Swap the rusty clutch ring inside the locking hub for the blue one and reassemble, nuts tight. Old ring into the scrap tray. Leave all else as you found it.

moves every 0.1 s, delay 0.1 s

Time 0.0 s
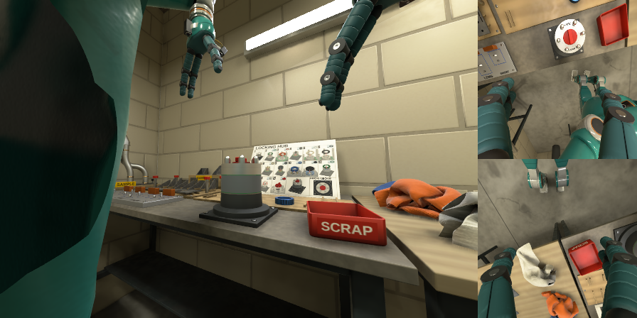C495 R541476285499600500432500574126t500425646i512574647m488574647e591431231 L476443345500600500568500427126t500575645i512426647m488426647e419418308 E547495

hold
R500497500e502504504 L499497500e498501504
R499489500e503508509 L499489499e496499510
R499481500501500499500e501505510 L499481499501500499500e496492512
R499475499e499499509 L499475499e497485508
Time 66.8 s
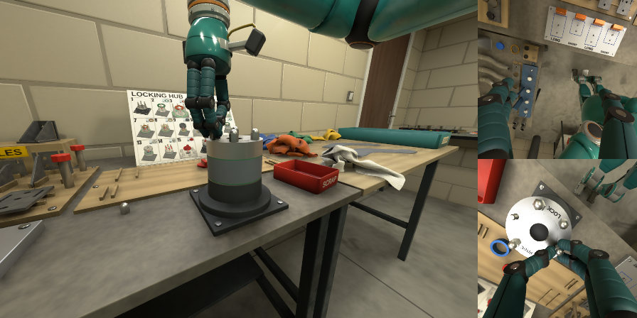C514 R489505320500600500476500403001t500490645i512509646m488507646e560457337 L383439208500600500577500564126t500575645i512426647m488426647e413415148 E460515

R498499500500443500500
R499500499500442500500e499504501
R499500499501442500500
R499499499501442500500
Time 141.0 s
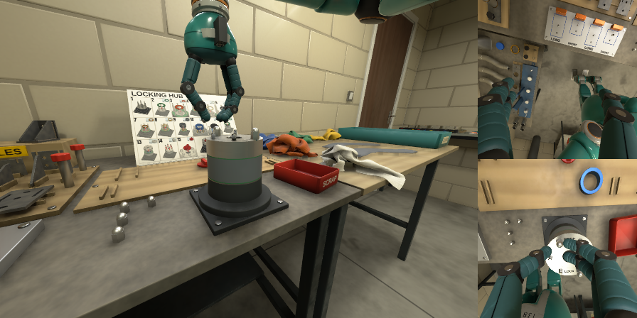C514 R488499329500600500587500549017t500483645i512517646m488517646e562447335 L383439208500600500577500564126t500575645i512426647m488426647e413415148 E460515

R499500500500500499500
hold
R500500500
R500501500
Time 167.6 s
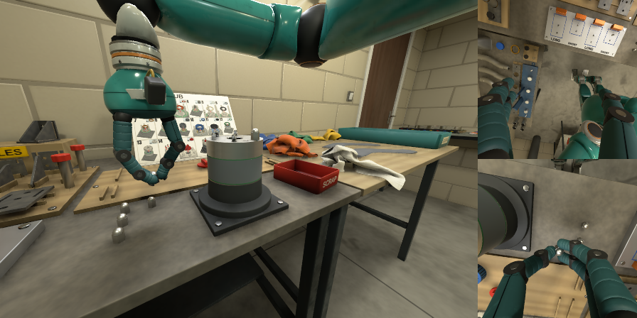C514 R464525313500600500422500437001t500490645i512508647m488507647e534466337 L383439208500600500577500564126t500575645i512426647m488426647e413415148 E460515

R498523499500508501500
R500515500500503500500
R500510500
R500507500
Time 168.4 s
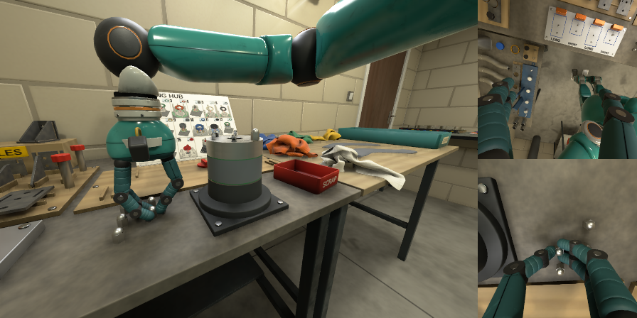C514 R463538312500600500413500451001t500490645i512508647m488507647e533473337 L383439208500600500577500564126t500575645i512426647m488426647e413415148 E460515

Rt500502499i500499499m500499499
Rt500499500i500501500m500501500
Rt500498500i500502500m500502500
Rt500497500i500503500m500503500
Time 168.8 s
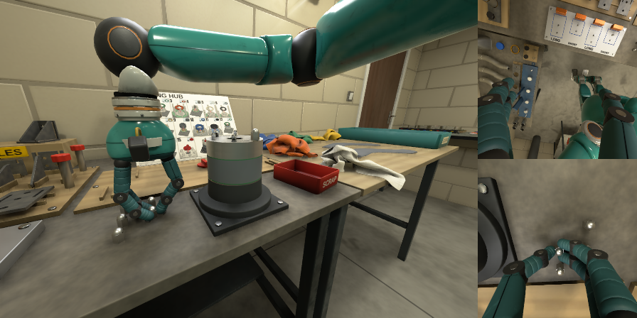C514 R463538312500600500413500451002t500489645i512509647m488508647e533473337 L383439208500600500577500564126t500575645i512426647m488426647e413415148 E460515

Rt500496500i500505500m500505500
Rt500493500i500509500m500509500
Rt500493500i500509500m500509500
Rt500493500i500505500m500505500
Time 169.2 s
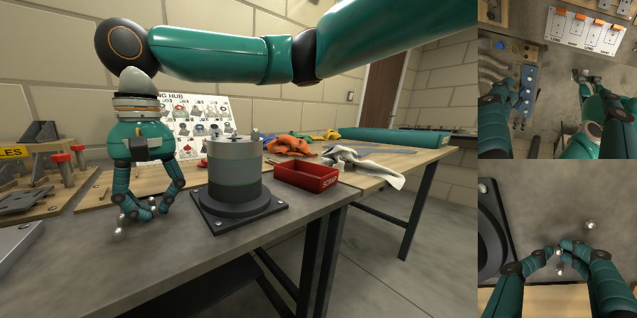C514 R463538312500600500413500451011t500485645i512513647m488512647e533473337 L383439208500600500577500564126t500575645i512426647m488426647e413415148 E460515

Rt500496500i500501500m500501500
R500498500t500501500i500499500
R500485500500503500500t500504499i500498499m500498499
R501471500500507500500t500507498i500496498m500496498
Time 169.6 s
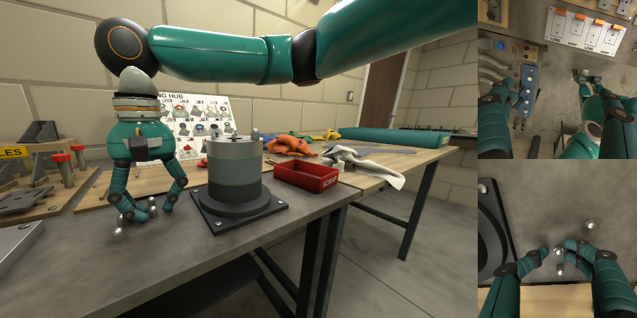C514 R463538312500600500413500451021t500479645i512517647m488517647e533473337 L383439208500600500577500564126t500575645i512426647m488426647e413415148 E460515

R502462501500516500500t500507498i500495498m500495498e504477501
R505460502500527500500t500499501i500501501m500501501e505475500
R508462503500537500500t500501500i500499500m500499500e508477500
R511467504500544500500t500497502i500503502m500503502
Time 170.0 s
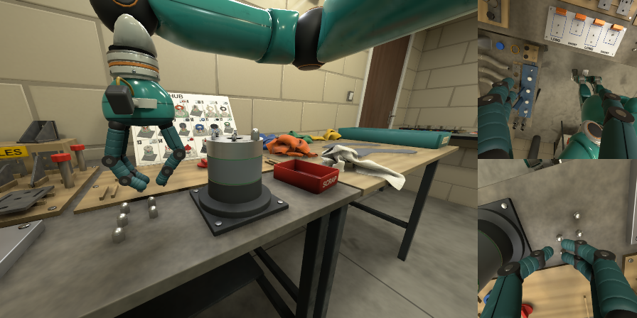C514 R464523313500600500403500474011t500485644i512514645m488514645e534465337 L383439208500600500577500564126t500575645i512426647m488426647e413415148 E460515

R513468505500547500500m500502501
R514467505500547500500
R515468505500547500500
R518471505500546500500e518480498
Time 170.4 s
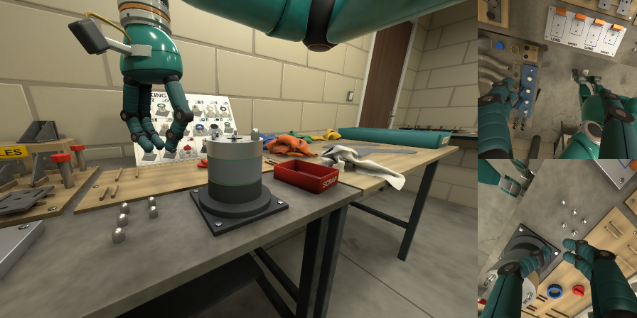C514 R470508314500600500409500542017t500482646i512516647m488516647e540456337 L383439208500600500577500564126t500575645i512426647m488426647e413415148 E460515

R527478505499542499500e527482498
R535485505499537500500e536486497
R541493505500532500500
R545499504500528500500
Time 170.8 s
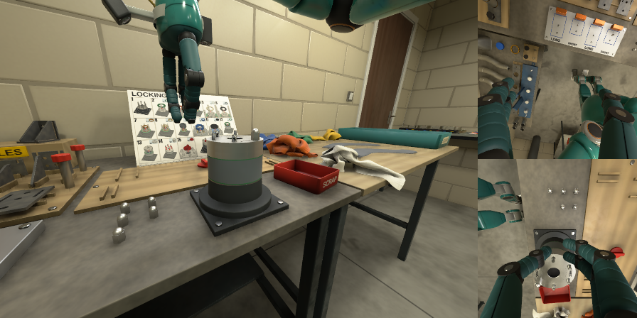C514 R481498316500600500452500588017t500482646i512517647m488516647e552449336 L383439208500600500577500564126t500575645i512426647m488426647e413415148 E460515

R545502504500526499500
R542502504500525499500
R533504502500519500500
R522506501500511500500
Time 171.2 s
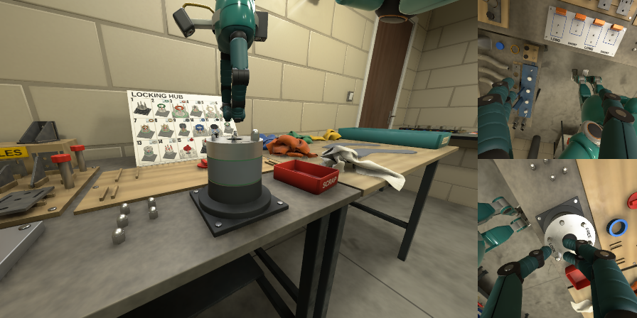C514 R500498318500600500491500600017t500482646i512517647m488516647e573447332 L383439208500600500577500564126t500575645i512426647m488426647e413415148 E460515

R510505501
R503502501500501499500
hold
hold
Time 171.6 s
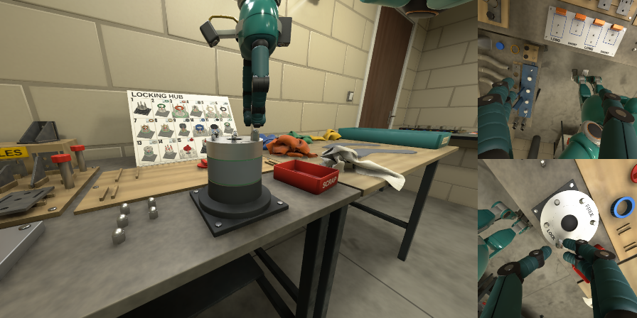C514 R506500318500600500501500600017t500482646i512517647m488516647e580447329 L383439208500600500577500564126t500575645i512426647m488426647e413415148 E460515

R500506500
R501513501
R501514501
R500511500t500505500i500495500m500496500
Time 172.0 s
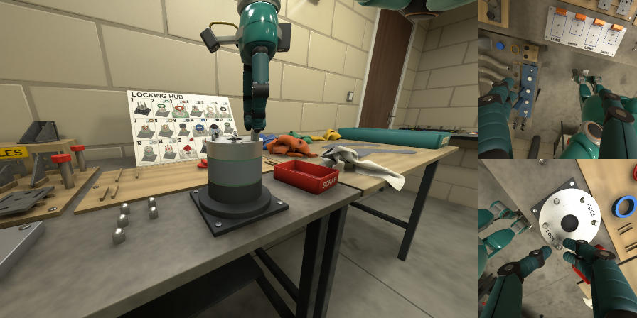C514 R507503318500600500501500600017t500482646i512517647m488516647e580448330 L383439208500600500577500564126t500575645i512426647m488426647e413415148 E460515

Rt500506500i500494500m500495500
Rm500495500
R500500500t500506500i500494500m500495500
Rt500506500i500494500m500495500
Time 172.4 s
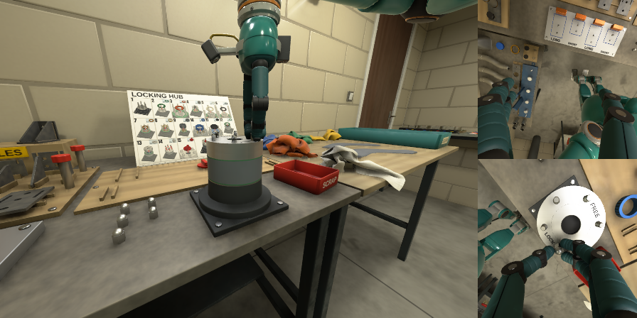C514 R507505318500600500501500600008t500487646i512512647m488512647e580449330 L383439208500600500577500564126t500575645i512426647m488426647e413415148 E460515

Rt500501500i500499500m500495500
Ri500500499m500494500
Rt500505498i500495498m500498499
Rt500510496i500491497m500496498
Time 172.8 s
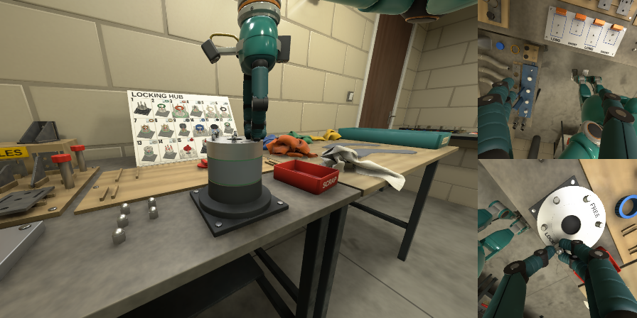C514 R507505318500600500501500600003t500488646i512510647m488507647e580449330 L383439208500600500577500564126t500575645i512426647m488426647e413415148 E460515

Rt500511495m500497497
R500500500500496500500t500510496m500496498
R501500501500476500500
R502500501500454500500
R502500501500443500500m500496498e502501499
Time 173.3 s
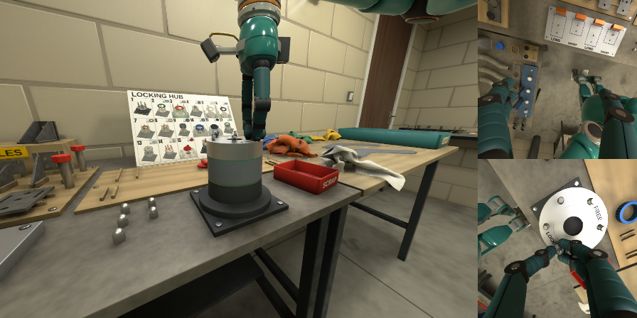C514 R507505318500600500486500599001t500490646i512509647m488507646e580449330 L383439208500600500577500564126t500575645i512426647m488426647e413415148 E460515

R501500502500441500500t500510496i500492497m500495498
R501500502500441500500t500511495i500491496m500494497
R501500502500441499500t500512495i500490496
R501500502500441499500e500501500
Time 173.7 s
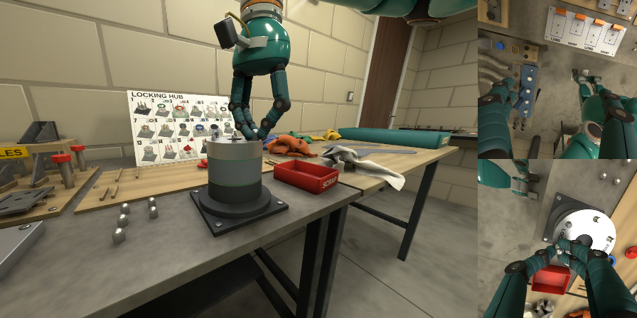C514 R507505319500600500415500553001t500490646i512509647m488507646e581450330 L383439208500600500577500564126t500575645i512426647m488426647e413415148 E460515

R500500502500442500500t500511495
R500500502500442500500
R499500502500441500500
R499500501500441499500e498500501
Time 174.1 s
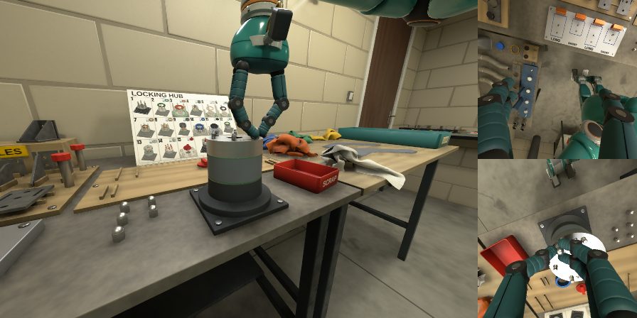C514 R507505320500600500405500468000t500491646i512509647m488508646e581450330 L383439208500600500577500564126t500575645i512426647m488426647e413415148 E460515

R499500501500441499500
R499500500500441500500
R499500500500441500500t500509496i500491496
R499500500500441500500m500495498
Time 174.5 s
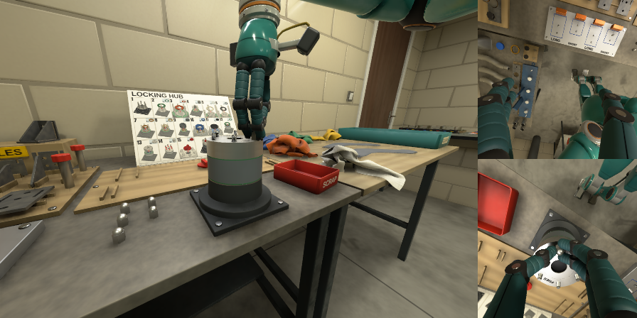C514 R507505320500600500466500406000t500491646i512509647m488508646e580451330 L383439208500600500577500564126t500575645i512426647m488426647e413415148 E460515

R499500499500441500500m500494498e499502502
R500500499501442500500t500511495i500490496m500493497
R500500499501442500500
R500500499500441499500e499501502
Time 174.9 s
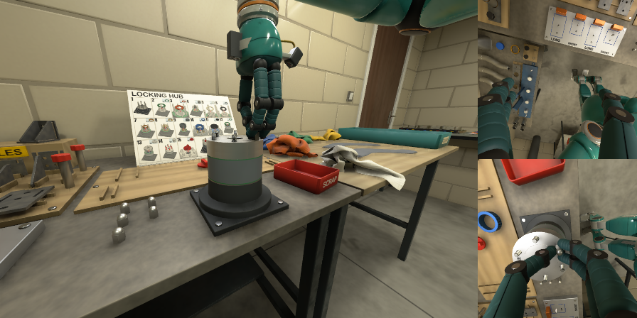C514 R506505320500600500551500414000t500491646i512509647m488508646e580453331 L383439208500600500577500564126t500575645i512426647m488426647e413415148 E460515

R500500499500445499500
R501500500500466500500
R501500500500488500500
hold
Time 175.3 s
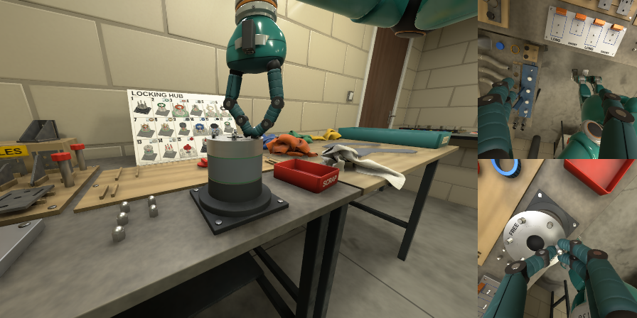C514 R506505319500600500596500471000t500491646i512508647m488507646e579453332 L383439208500600500577500564126t500575645i512426647m488426647e413415148 E460515

hold
R501500501500499500500t500506498i500495498m500497499
Rt500499500i500499500m500499500
R502500501t500498500i500502500m500502500
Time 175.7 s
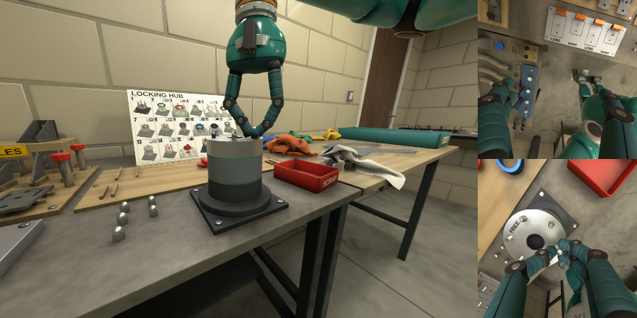C514 R506505319500600500596500474000t500491646i512508647m488507646e579454332 L383439208500600500577500564126t500575645i512426647m488426647e413415148 E460515

R502500501500506500500t500497500i500503500m500503500
R501499501500526500500t500497500i500504500m500505500
R501498501500547500500t500494499i500508500m500508500
R501498501500556500500i500506500m500508500
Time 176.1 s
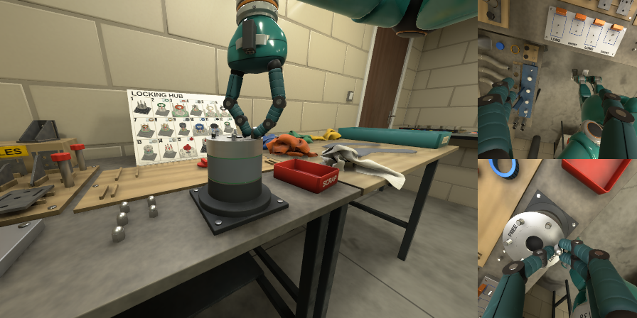C514 R506504319500600500591500458007t500487646i512511647m488510646e579453332 L383439208500600500577500564126t500575645i512426647m488426647e413415148 E460515

R501499500500557500500t500497499m500505500
R501500500500557500500t500499500e502495499
R501500500500558500500
R501500500501558500500m500499500
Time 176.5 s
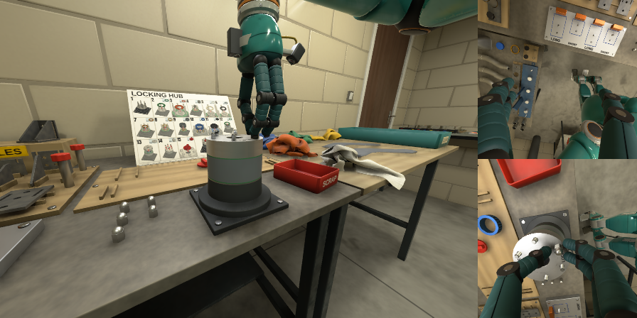C514 R507504320500600500528500404017t500482645i512517647m488517646e580452331 L383439208500600500577500564126t500575645i512426647m488426647e413415148 E460515

R501501500500557500500
R501500500500557500500e503495497
R501500500500558500500
R500499499500558500500
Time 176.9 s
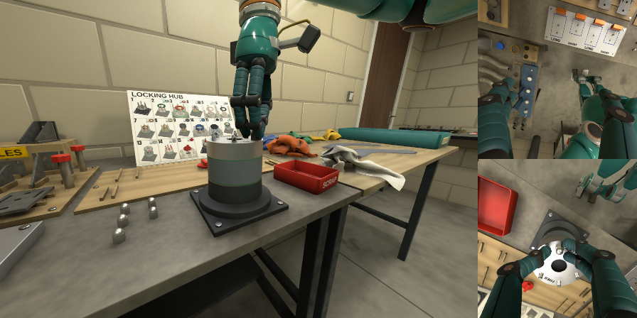C514 R507505320500600500444500417017t500482646i512517647m488516646e580451330 L383440208500600500577500564126t500575645i512426647m488426647e413415148 E460515

R500500499500557501500
R500500499500557501500
R500500499500558500500
R500500499500558500500e500494498
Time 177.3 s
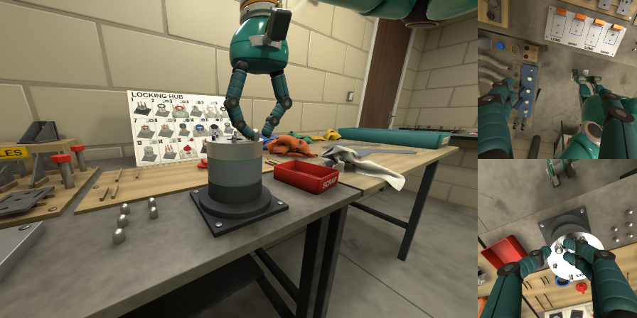C514 R507505319500600500401500489017t500482646i512517647m488516646e581450330 L383440208500600500577500564126t500575645i512426647m488426647e413415148 E460515

R500500499500558500500
R500500499500558500500
R499500499500557500500
R499500500500557501500
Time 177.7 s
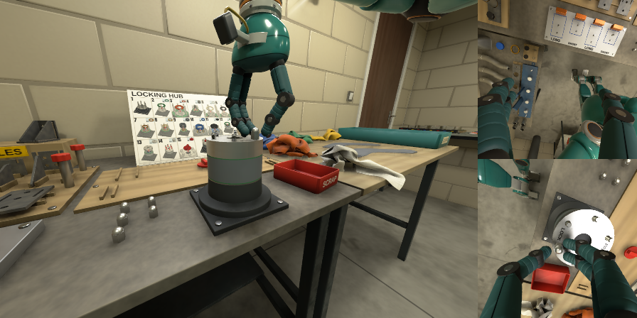C514 R507504319500600500428500570017t500482646i512517647m488516646e580448330 L383439208500600500577500564126t500575645i512426647m488426647e413415148 E460515

R499500500500558501500
R499500500500558500500
R499501499500557500500e498495499
R499502500500558500500
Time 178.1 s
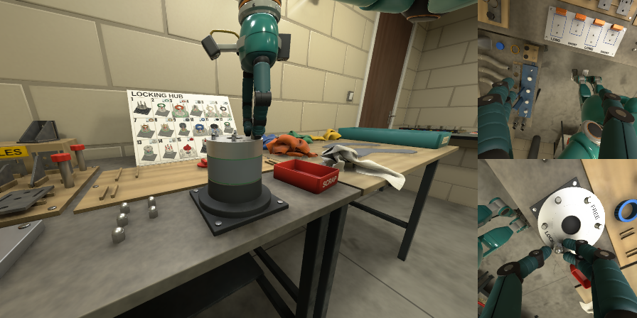C514 R507504319500600500507500600017t500482646i512517647m488516646e580448330 L383439208500600500577500564126t500575645i512426647m488426647e413415148 E460515

R499502500500554500500t500504500i500494499m500497500
R499502500500533500500t500505500m500496500
R499500500500512500500t500505500i500494499m500496500
R500500500t500505500i500495500m500496500
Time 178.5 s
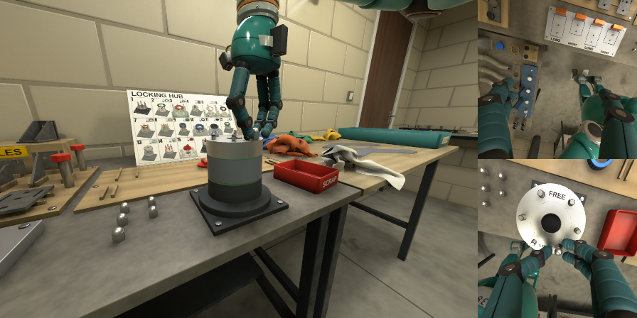C514 R506505319500600500571500571012t500485646i512513647m488514646e580447330 L383439208500600500577500564126t500575645i512426647m488426647e413415148 E460515

Rt500505500i500496500m500496500
Rt500501500i500496500m500496500
Ri500500499m500496500
Rm500495500
